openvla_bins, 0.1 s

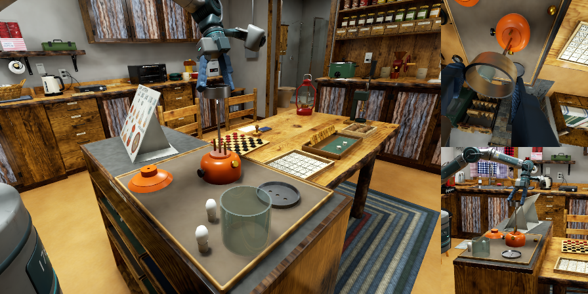R 24 -179 686, 27 96 0, 84 -24 48, 80. Camera 388, -5 -93 -37

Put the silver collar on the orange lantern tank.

129 140 133 128 128 128 213
